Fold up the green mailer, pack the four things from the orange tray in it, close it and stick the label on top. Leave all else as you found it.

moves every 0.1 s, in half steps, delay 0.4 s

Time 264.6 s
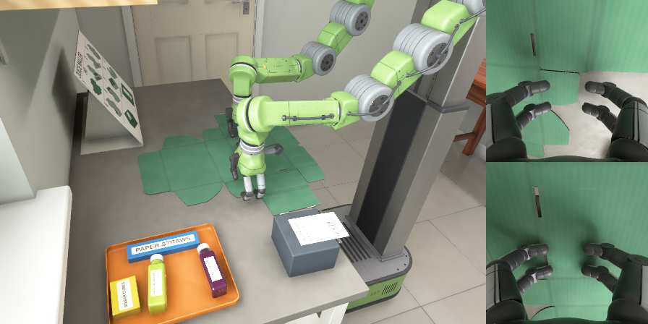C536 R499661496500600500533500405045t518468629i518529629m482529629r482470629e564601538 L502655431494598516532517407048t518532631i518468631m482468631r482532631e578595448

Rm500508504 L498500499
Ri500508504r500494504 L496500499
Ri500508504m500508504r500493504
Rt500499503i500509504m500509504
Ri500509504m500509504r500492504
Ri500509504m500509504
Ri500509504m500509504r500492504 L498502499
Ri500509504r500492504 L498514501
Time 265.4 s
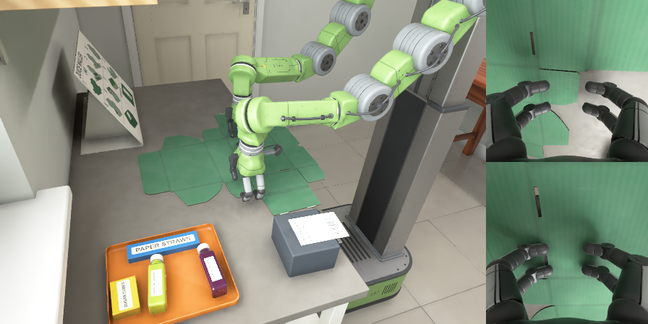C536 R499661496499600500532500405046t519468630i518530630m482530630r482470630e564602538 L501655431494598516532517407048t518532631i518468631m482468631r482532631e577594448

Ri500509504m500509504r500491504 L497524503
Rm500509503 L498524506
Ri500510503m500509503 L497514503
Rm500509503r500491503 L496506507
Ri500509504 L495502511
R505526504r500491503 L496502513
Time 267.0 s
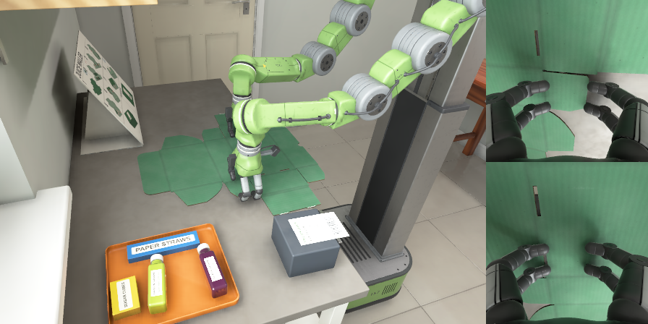C536 R499660496500600499533500406049t518468631i518533631m482533631r482467630e564602538 L500658434494599516532517407051t518535632i518468631m482468631r482534631e576594449

L486466540t500493498r500496499
L484474547
Rm500505502r500495503 L482482553
Rt500500501i500507503 L481496557t500496501
Rm500504502 L482508555r500501503
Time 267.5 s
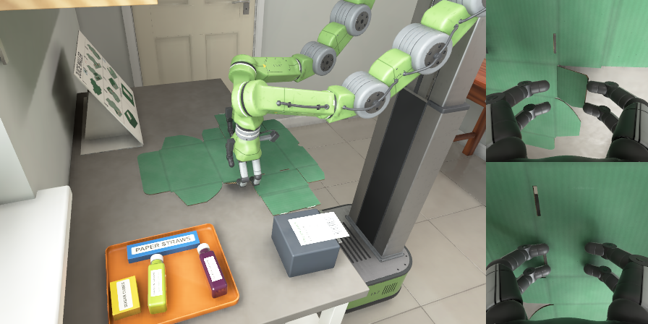C536 R499660496499600499533500406048t518468631i518532631m482533631r482467631e564601538 L499648438494599516532517407050t519534630i518468631m482468631r482532630e576593451

Rr500495503 L484522549t500500503r500503504
L485534546t499502504r500506504
Rm500503502r500495503 L486544540t499505505r500509505
Rm500502502 L486542535t499504503r500506502
Ri500506503 L487536532t500504501r500502500
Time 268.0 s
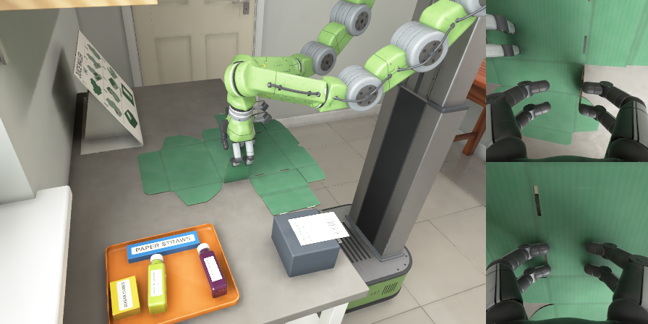C536 R499660496499600499533499406048t519469631i518533631m482534631r482467631e564601538 L494643451494599515532517407042t519526628i518468631m482468631r482525627e573592456

L490534526r500500499
Rm500501502 L492530521t500503500
Ri500505503 L494524513t500502500
L496514505
Rm500501501
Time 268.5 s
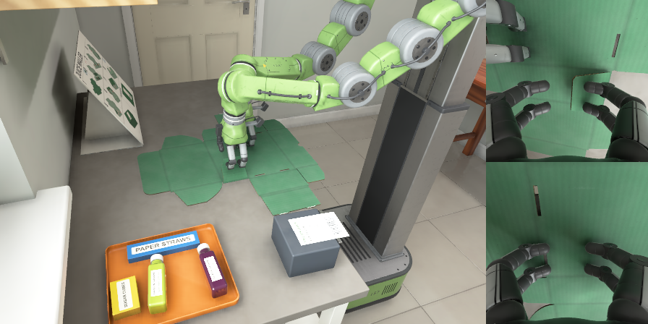C536 R499660496499600499533499406048t519469631i518533631m482534631r482467631e564602538 L491652461495599516532517407048t518531632i518468631m482468631r482532632e571591460

Lt501500501
Rm500500501r500496502
Rt499500501 Lt501499501
L503486490t500499500
L506468481t500499500
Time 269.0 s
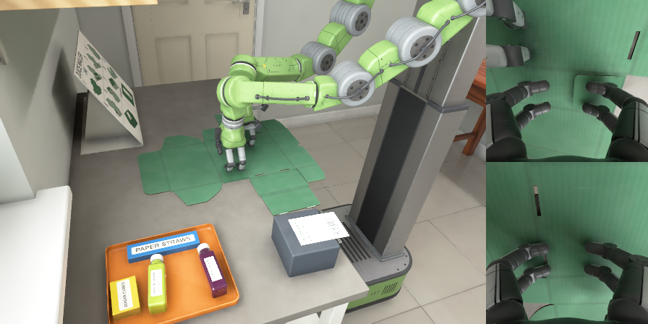C536 R499660496499600499533499406048t519469631i518533631m482533631r482467631e564602538 L490656463494599516532517407050t518533632i518468631m482468631r482532631e570590461

Ri500505503m500500501r500497503 L511458464
Rt500500502m500499501 L518460453
Rr500498503 L538472461
L560486480t500500499
L584496489t500500498
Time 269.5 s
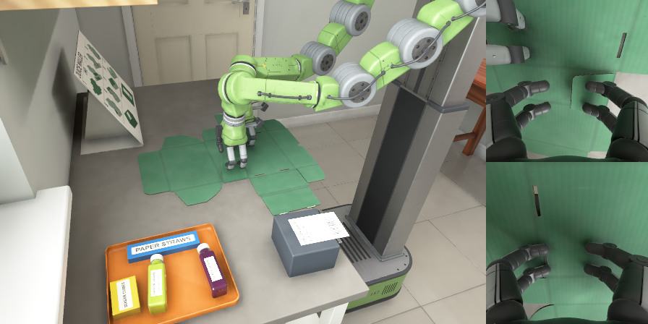C536 R499660496500600499533499406048t518469631i518533631m482533631r482467630e564602538 L491652461494598516532517407048t519532632i518468631m482468631r482532631e571591461

Rt501500502 L599498489502500499500
Rm500498501 L607504489507500498500
Ri500504503r500498503 L607512489513500500500
Rr500499503 L607520489517500499500
L607524491519500499500
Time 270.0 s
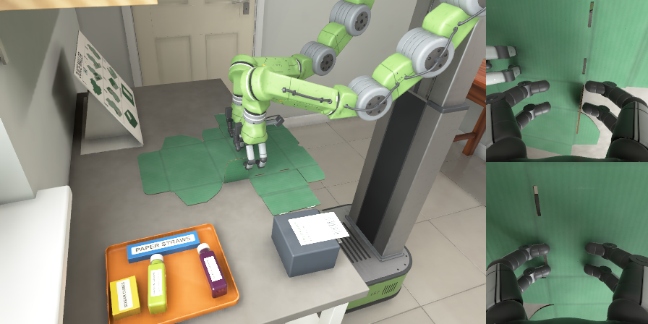C536 R499660496500600499533499406048t518469631i518533631m482533631r482467631e564601538 L506646453493598516532518407048t519532631i518468631m482468631r482532631e582599458

L606522493519500499500
L604522493518500501500
Rm500498501r500500503 L593520494516500501500
Rt500499501 L579520494515500500500
Ri500504502 L547530497
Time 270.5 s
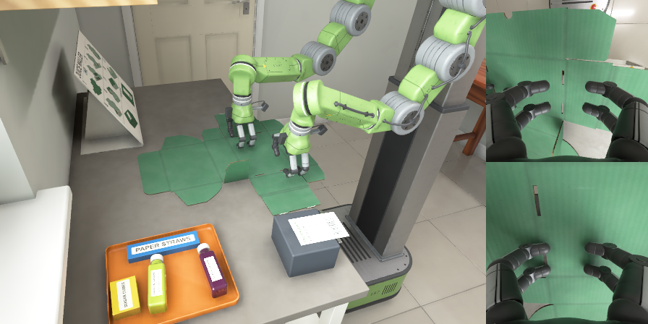C536 R499660496499600499533500406047t519470631i518532631m482533631r482467631e564601538 L535649451491595529532530410048t519532630i518468631m482468631r482532631e607610459

Rm500498500 L516546503
Rr500500502 L499548504
Rt499499501r500501502 L494540507501500498500
L490524520
L486508535
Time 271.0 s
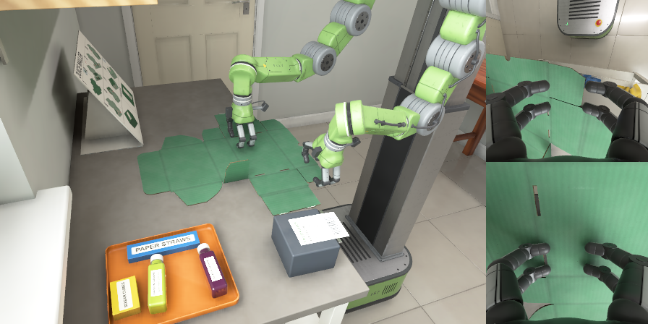C536 R499660496499600499533500406047t519470631i518532631m482532631r482467631e564601538 L554655450489591539532541414048t519532630i518468631m482468631r482532631e624614464

Rt500498502i500503503 L488494534
L491484524
L494470515499500498500
L495458509494502492500
Rr500501503 L492454514491502489500t499499500
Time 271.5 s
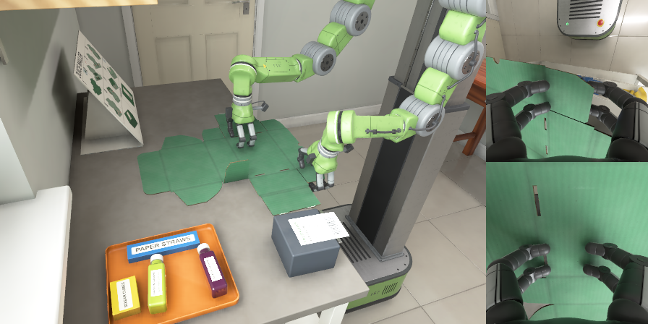C536 R499660496499600500533500406047t518470631i518533630m482532630r482467630e564601538 L552662455490591540532540414048t519532630i518468631m482468631r482532631e626615465

L487456523489502486500
Rr500502503 L485462537489502488500
Rt501497502m500500501 L483468545488500492500
L481482551485500494500
Rr500502502 L480492555485502494500
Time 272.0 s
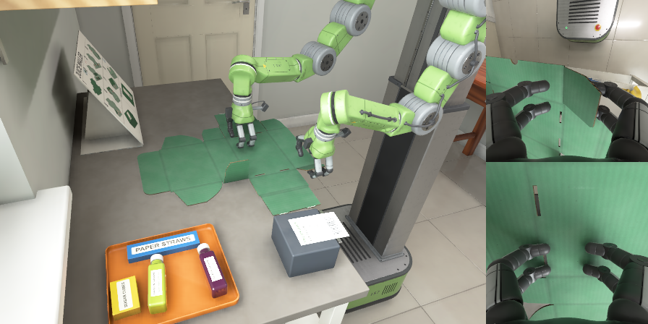C536 R499660496499600500533500406047t518470631i518533630m482531630r482467631e564601538 L551653459496594535534534412049t518533631i518468631m482468631r482532631e623614465

Rt500497501 L481504553488502497500e485494510
Ri500502503r500503502 L482516549492502500500e493496510
L483524543494500505500t501498499
L485530537496500507500t501499500
Ri500502504 L488530528498500508500t501500500
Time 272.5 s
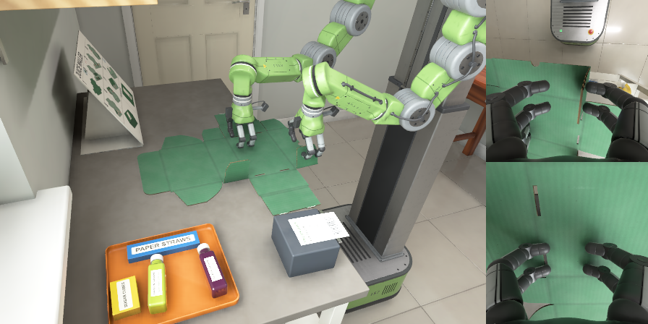C536 R499660496499600500533500406047t519469631i518533630m482531631r482467631e564601538 L547647471502597522535520408049t518533631i518468631m482468631r482532631e618611466

Rm500501501 L492528521500500506500t500501500
L495522511501500504500r500498499
L496518507
Rt499498502r500504502
hold
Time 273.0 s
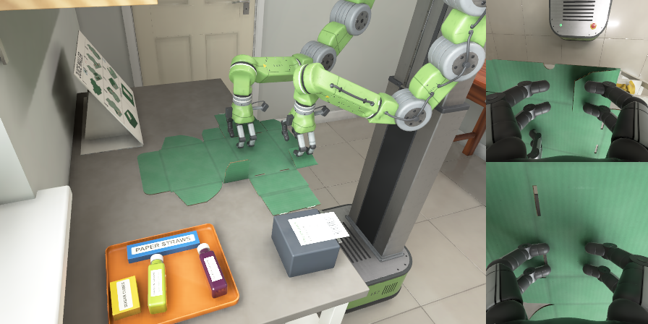C536 R499660496499600499533500405048t519469631i518533630m482531631r482467631e564601538 L544654481499598517533517407047t519531630i518468631m482468631r482533631e618612468

hold
Ri500502503 L501484488501500498500r500500501
Rt500499501 L507466477502500494500
L512456460505500491500
L515458448507500490500r500501501
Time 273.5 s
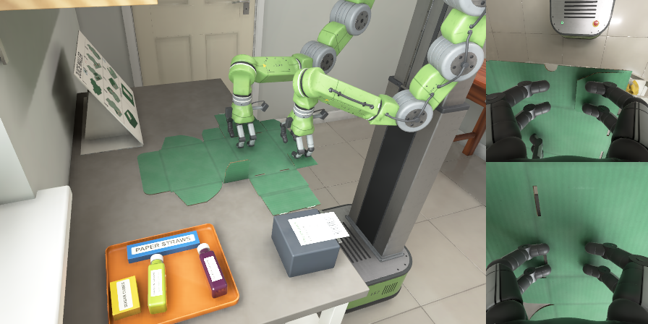C536 R499660496499600499533499405048t518469631i518533631m482532631r482468631e564601538 L543657482497598518533518407048t519532630i518468631m482468631r482531630e619613469

Ri500501503m500501501e505508504 L517468442510500495500e501472488
Rt501499502e505510504 L516480446511498499500e514474489
Rm500502500 L510492465e508486494
L502498486502500501500r500500499e501496498
Le500500500
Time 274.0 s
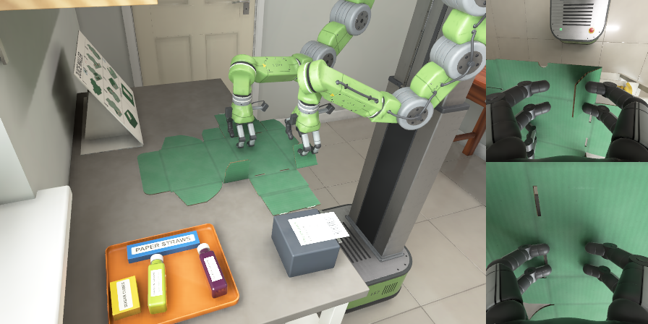C536 R499660496500600499532499405048t518469631i518533631m482532631r482468631e564601538 L546647473502598522534520408048t519532630i518468631m482468631r482532631e617611467

hold
Rr500502501
hold
Rt500499501 L491500495498500499500
Rm500500501e505508504 L475500485495500503500e484490497
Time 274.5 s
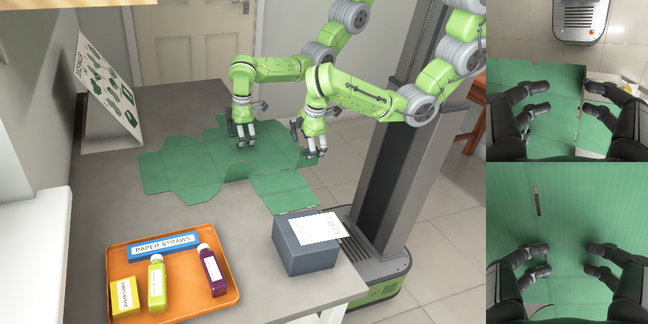C536 R499660496500600499533500406048t519469631i518533631m482533631r482468631e563602538 L548646468501597526535524409048t519532630i518468631m482468631r482532630e619607466

Rt499499501r500501501 L454500472490500505500e467490492
Ri500500503 L433498460483500508500e453490490
L417500461479500507500
Rm500500501 L408506473480500505500
Rr500501502 L406512487481500501500
Rt500500502 L404516499480500498500
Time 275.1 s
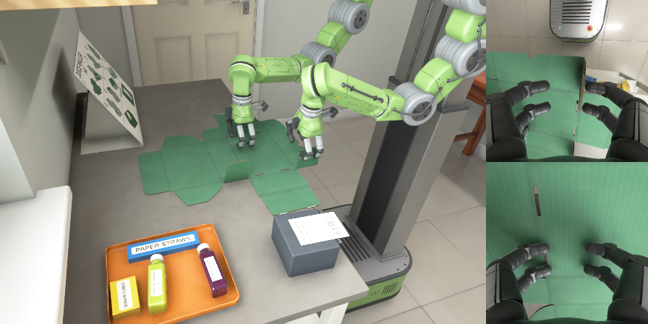C536 R499660496500600499533499406048t519469631i518533631m482533631r482469630e563602538 L544646464500597522534521408048t519532630i518468631m482468631r482532630e616606465

L417528505484500497500
L443542504490500499500
Rt501500502m500499501r500500502 L468548501494500500500
Ri500501502m500499500 L487544500
R505522506 L498538501
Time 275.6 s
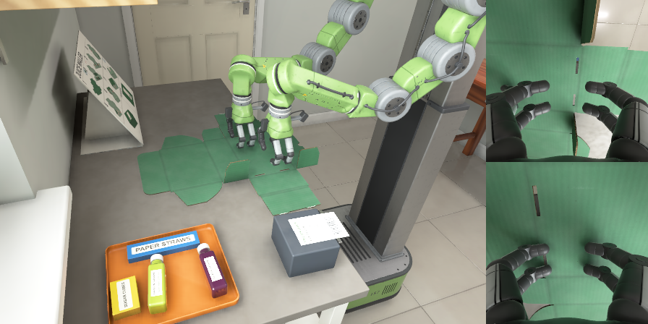C536 R499660496500600499533499405048t518469631i518532631m482532631r482468630e564602538 L521648458499600505533505406048t519532630i518468631m482468631r482532630e595602464

R502518507 L500534500
R493500510 L499528502
R479476517498500499500 L500522500
R457464527494500498500i500499501r500498501 L502522501t500500501r500500501
R435472537488500497500t499499499i500499499r500499499
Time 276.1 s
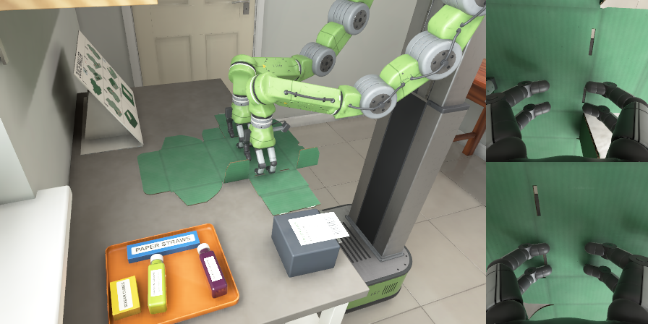C536 R499660496500600499533500406047t519469631i518532631m482532631r482469630e563602538 L513658458500600500533500406048t519532630i518468631m482468631r482532630e588601465

R422490546485500496500t499499498i500499498 Li500498502m500499502
R415502550483500495500 Lt500499502
R423506544485500496500t500500499r500500499 Li500498503m500499503
R440504535488500497500 Lt500499503r500500502
R463502520492500498500 Li500497504m500498503
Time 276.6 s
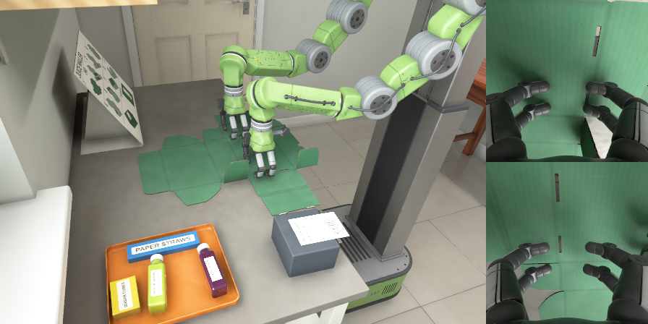C536 R491655501502600496533495406049t519469633i518533632m482532631r482468632e558599539 L512661458499600500534500406048t519533629i518469629m482469629r482532630e589602465

R483500508 L504522499r500499502
Lt499498503
Li500496504
hold
Lt500499502i500496503
